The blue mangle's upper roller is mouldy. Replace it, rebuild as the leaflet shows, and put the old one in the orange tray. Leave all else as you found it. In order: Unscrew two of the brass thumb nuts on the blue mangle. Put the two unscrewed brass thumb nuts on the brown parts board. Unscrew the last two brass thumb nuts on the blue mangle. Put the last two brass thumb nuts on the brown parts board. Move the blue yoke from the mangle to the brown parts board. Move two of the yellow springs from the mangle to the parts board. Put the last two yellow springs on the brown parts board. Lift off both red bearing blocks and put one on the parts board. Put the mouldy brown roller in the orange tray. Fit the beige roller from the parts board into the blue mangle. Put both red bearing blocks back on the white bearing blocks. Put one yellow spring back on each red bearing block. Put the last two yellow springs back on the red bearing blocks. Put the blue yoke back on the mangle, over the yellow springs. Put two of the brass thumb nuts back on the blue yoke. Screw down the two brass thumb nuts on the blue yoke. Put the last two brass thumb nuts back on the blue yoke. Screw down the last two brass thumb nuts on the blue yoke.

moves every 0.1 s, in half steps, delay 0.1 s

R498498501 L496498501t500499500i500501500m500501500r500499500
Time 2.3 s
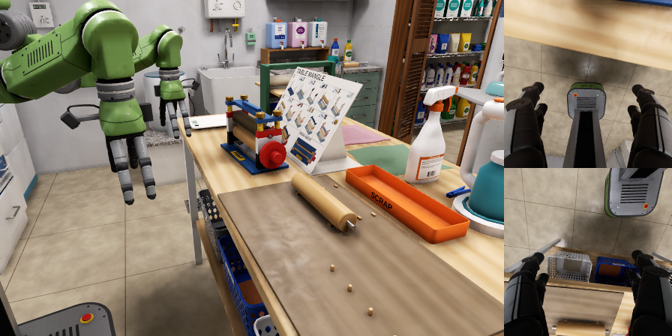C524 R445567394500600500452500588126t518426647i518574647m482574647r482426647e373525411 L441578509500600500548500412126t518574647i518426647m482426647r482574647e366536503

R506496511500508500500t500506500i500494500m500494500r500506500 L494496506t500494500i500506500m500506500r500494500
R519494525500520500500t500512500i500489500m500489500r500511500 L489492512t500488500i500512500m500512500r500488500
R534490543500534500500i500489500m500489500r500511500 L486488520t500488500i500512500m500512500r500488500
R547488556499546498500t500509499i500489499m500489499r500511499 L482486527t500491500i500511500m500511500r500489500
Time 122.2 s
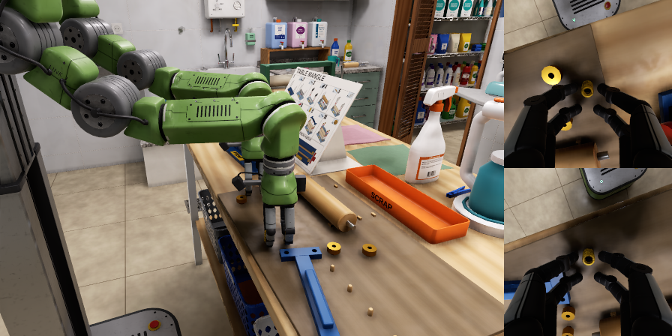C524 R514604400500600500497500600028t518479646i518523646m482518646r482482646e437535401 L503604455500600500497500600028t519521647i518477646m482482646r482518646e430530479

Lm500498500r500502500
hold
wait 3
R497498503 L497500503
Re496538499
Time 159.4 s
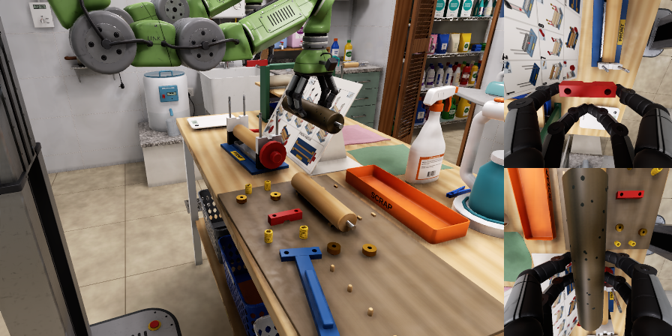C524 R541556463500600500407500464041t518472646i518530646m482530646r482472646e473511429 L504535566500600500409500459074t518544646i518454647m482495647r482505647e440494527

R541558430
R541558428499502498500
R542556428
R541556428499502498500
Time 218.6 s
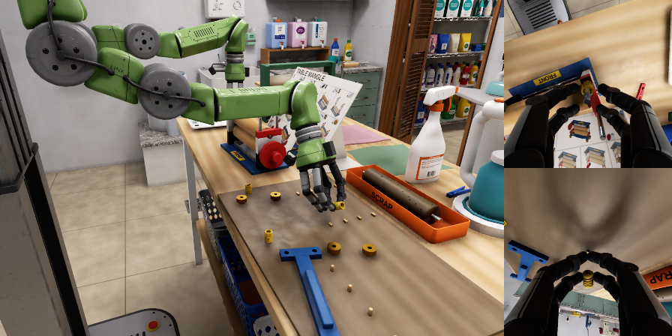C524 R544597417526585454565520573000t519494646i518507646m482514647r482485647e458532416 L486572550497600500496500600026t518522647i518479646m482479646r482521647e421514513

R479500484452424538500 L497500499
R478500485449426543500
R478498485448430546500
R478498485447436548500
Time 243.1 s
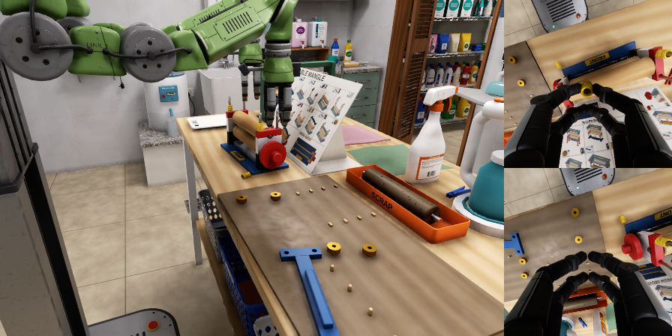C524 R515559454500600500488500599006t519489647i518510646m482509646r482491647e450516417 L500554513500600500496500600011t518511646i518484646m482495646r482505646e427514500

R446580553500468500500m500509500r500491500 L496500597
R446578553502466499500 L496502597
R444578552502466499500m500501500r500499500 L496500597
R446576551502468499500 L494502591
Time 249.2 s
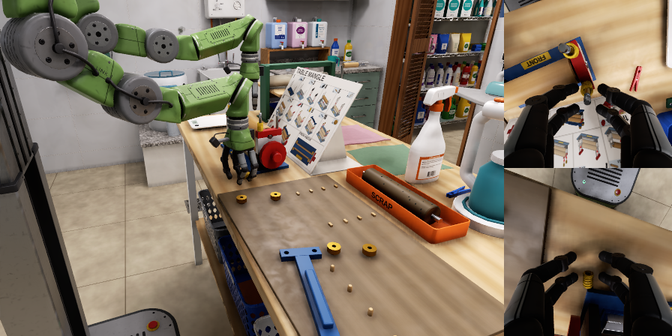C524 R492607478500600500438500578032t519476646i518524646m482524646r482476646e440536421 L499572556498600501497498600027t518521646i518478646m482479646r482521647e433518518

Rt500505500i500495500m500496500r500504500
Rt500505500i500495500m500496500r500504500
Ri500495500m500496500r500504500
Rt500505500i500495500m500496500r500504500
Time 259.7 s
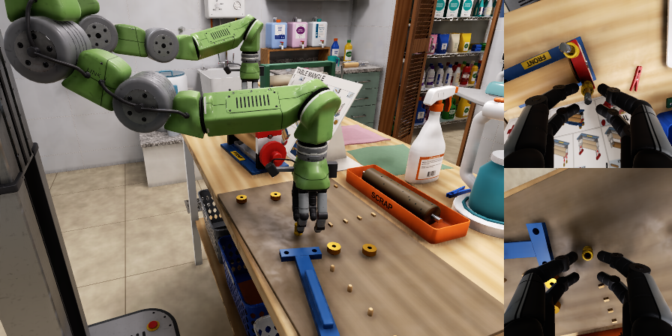C524 R531602407500600499496501600028t519478646i518522647m482522647r482478647e454534403 L499572556498600502497498600027t518521646i518478646m482479646r482521647e433517518

hold
hold
Rt500504500i500494500m500495500r500505500
hold
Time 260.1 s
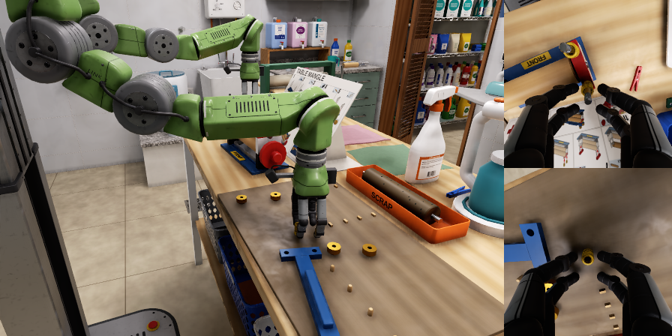C524 R531604407500600499496501600028t519478646i518522647m482522647r482478647e453535403 L499572556498600502497498600027t518521646i518478646m482479646r482521647e433517518

Rt500504500r500505500
Rt500504500i500494500m500495500r500505500
Rt500504500i500494500m500495500r500505500
Rt500504500i500494500m500495500r500505500
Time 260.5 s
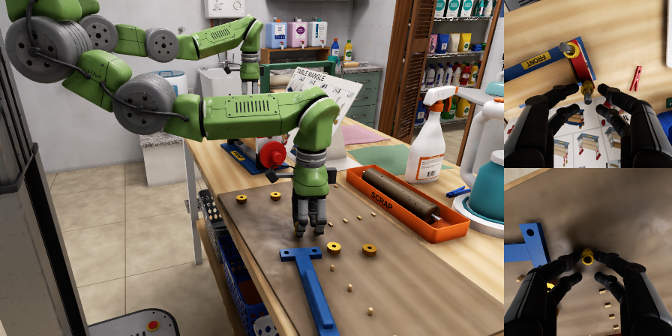C524 R531604407500600499496501600017t519483646i518516647m482517647r482483647e453535403 L499572556498600502497498600027t518521646i518478646m482479646r482521647e433517518

Rt500499500i500499499m500495500r500505500
Rm500495500r500505500
Rm500495500r500505500
Rm500495500r500505500
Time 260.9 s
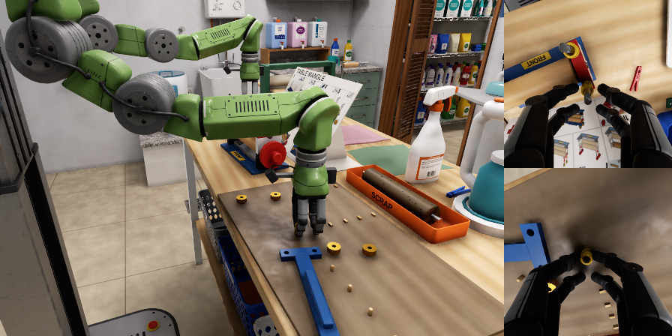C524 R531604407500600499496501600015t519483647i518514647m482511647r482489647e453535403 L499572556498600502497498600027t518521646i518478646m482479646r482521647e433517518

Rm500495500r500506500
Rt500502499i500497499m500497498r500503498
Rt500508497i500489496m500490495r500510495
Rt500513495i500482492m500484491r500516491
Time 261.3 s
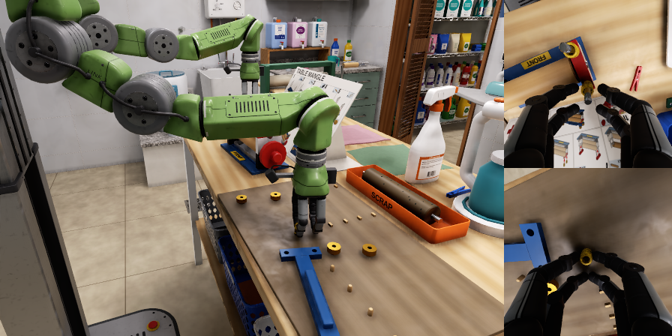C524 R531604407500600499496501600015t519483646i518514646m482507647r482493647e453535403 L499572556498600502497498600027t518521646i518478646m482479646r482521647e433517518

R497494499t500513495i500481492m500482491r500518491
R497482499i500481491r500517491
R497468510r500517491
R497458529t500513495i500482492
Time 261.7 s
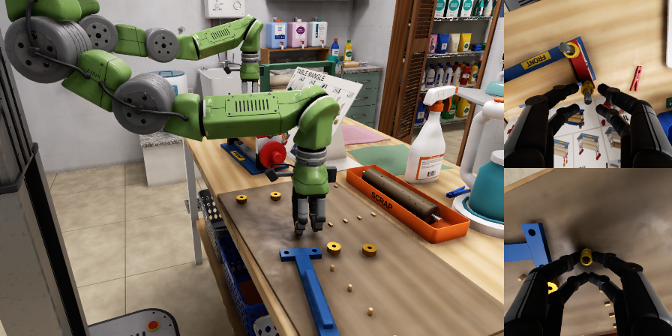C524 R531602406500600499496501600011t519484646i518512646m482505645r482495646e453534403 L499572556498600502497498600027t518521646i518478646m482479646r482521647e433517518

R495452553
R493448577
R492448592
R491450596e515482531 Le503498501
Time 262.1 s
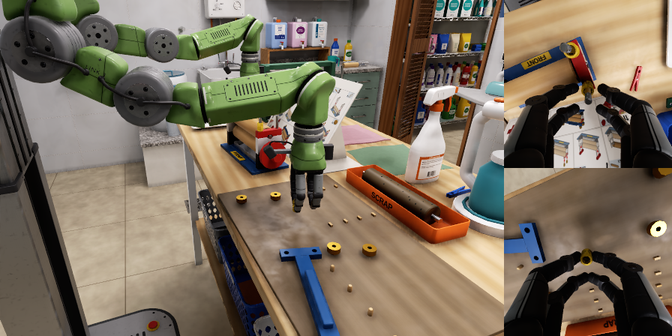C524 R530592417501600499496501600011t519485646i518512646m482505645r482495646e453531406 L499572556498600502497498600027t518521646i518478646m482479646r482521647e433517518

R492450598503500501500e518478534
R493450596e521474535
R493450596e524472538
R491450596
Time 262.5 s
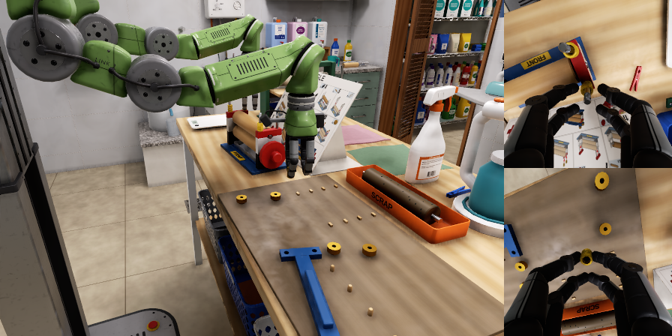C524 R529582438501600499496501600011t519485646i518512646m482505645r482495646e455526413 L499572556498600502497498600027t518521646i518478646m482479646r482521647e433517518

R491448596
R491450596501502502500
R493450596
R493448594
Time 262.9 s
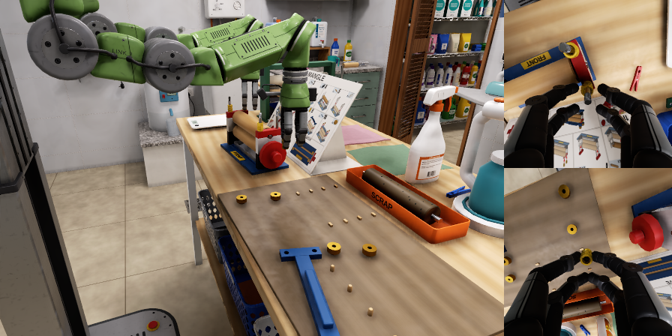C524 R527571459500600499497501600011t519485646i518512646m482505645r482495646e460519422 L499572556498600502497498600027t518521646i518478646m482479646r482521647e432517518

R493448594
R493450594502500499500
R493452594
R491460590
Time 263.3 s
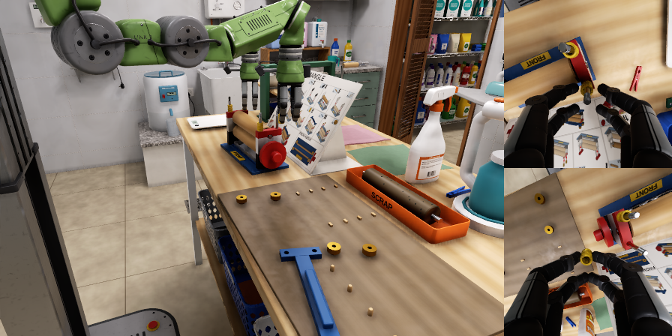C524 R526561480500600499497501600011t519485646i518512646m482505645r482495646e465509434 L499572556498600502497498600027t518521646i518478646m482479646r482521647e432517518

R491474577
R493494558
R497502533
R499502509
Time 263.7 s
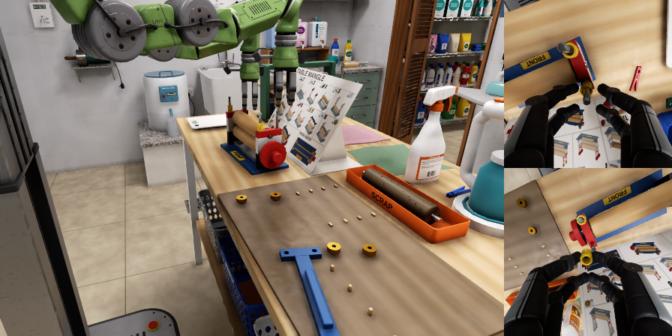C524 R525556497500600499497501600011t519485646i518512646m482505645r482495646e469501445 L499572556498600501497498600027t518521646i518478646m482479646r482521647e432517518

hold
R498498494
hold
hold
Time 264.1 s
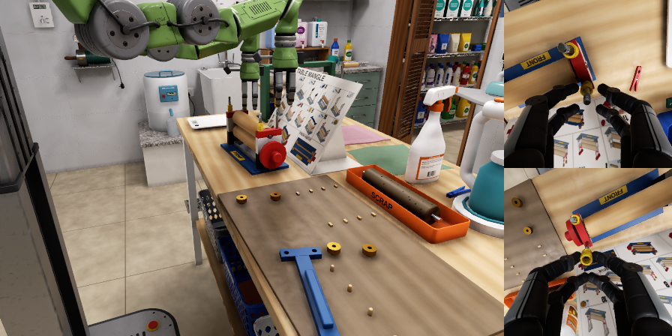C524 R525556499500600500497500600011t519485646i518512646m482505645r482495646e469501446 L499572556498600501497498600027t518521646i518478646m482479646r482521647e432517518

hold
hold
hold
hold
hold
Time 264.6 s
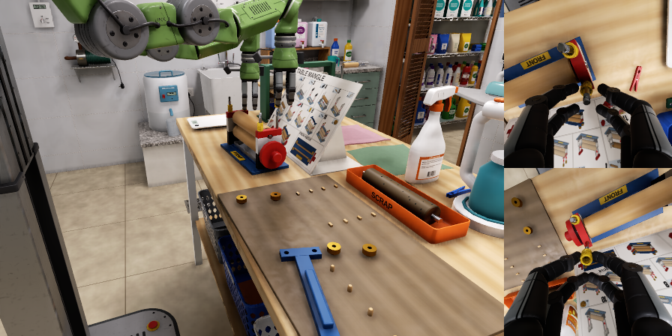C524 R525556499500600500497500600011t519485646i518512646m482505645r482495646e469501446 L499572556498600501497499600027t518521646i518478646m482479646r482521647e432517518

R499508496
R499516496501500502500
R499524496
R499526498
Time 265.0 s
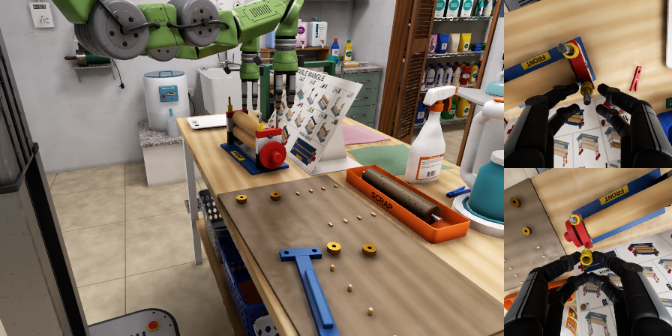C524 R525558499499600500497500600011t519485646i518512646m482505645r482495646e469502446 L499572556498600501497499600027t518521646i518478646m482479646r482521647e432517518

R497530497
R497530499
R497532497
R499530496e502520499
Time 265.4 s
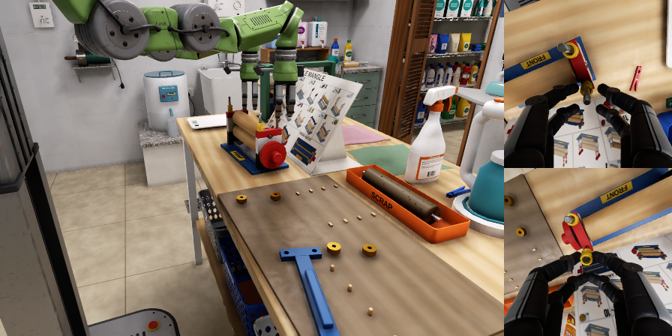C524 R525565499499600500497500600011t519485646i518512646m482505645r482495646e469505445 L499572556498600501497499600027t518521646i518478646m482479646r482521647e432517518

R499530496e503522501 Le505502502
R499528496
R499514498
R497504497
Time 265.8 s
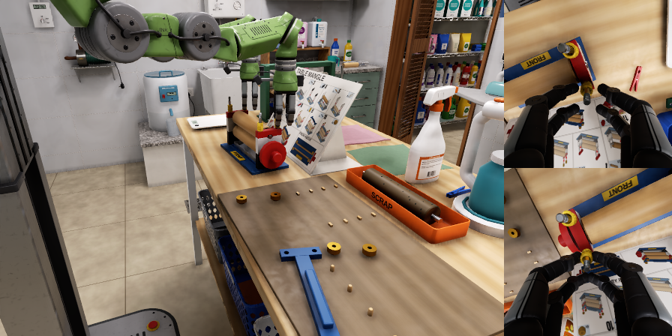C524 R525572499499600500497500600011t519485646i518512646m482505645r482495646e469509445 L499572556498600501497499600027t518521646i518478646m482479646r482521647e432517518

hold
hold
hold
hold
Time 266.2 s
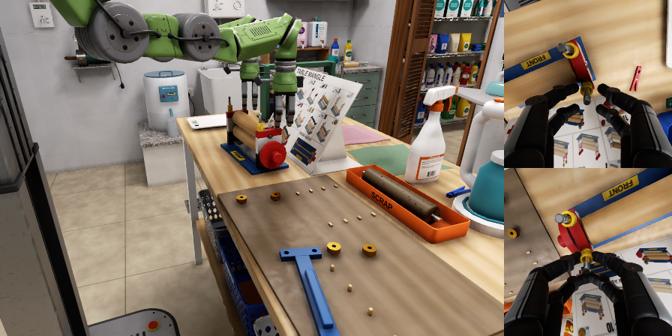C524 R525572499499600500497500600011t519485646i518512646m482505645r482495646e469509445 L499572556498600501497499600027t518521646i518478646m482479646r482521647e432517518

Rt500506498i500490496m500491496r500509496
Rt500501500i500499500m500499500r500501500
Rt500499500i500501500m500501500r500499500
Rt500498500i500502500m500502500r500498500
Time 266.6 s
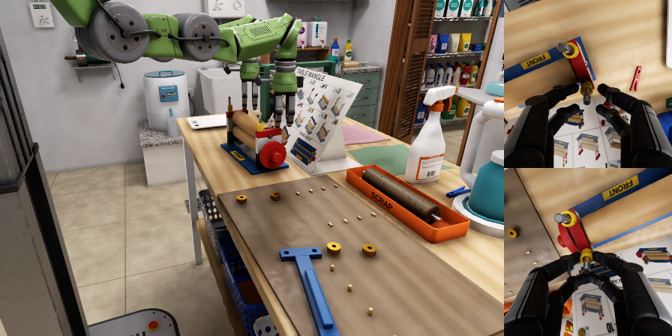C524 R525572499499600500497500600013t519484646i518513647m482506646r482494646e469509445 L499572556498600501497499600027t518521646i518478646m482479646r482521647e432517518

Ri500502499m500502499r500498499
Rt500497500i500502500m500502500r500498500
Rt500494500i500506500m500511500r500489500
Rt500495500m500512501r500488501
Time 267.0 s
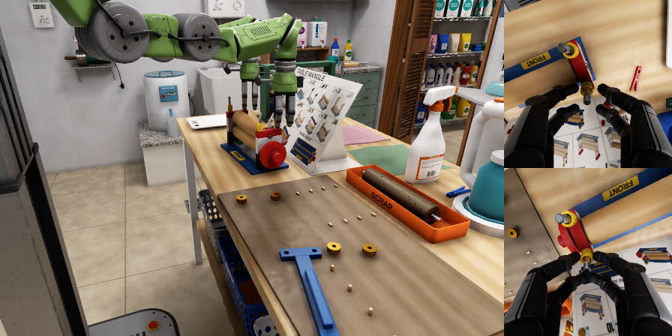C524 R525572499499600500497500600018t519481646i518515646m482509646r482491646e469509445 L499572556498600501497499600027t518521646i518478646m482479646r482521647e432517518

Rt500498500m500511501r500489501
Rt500501500
R497490499i500501500 L499490496
R497474499 L499474496
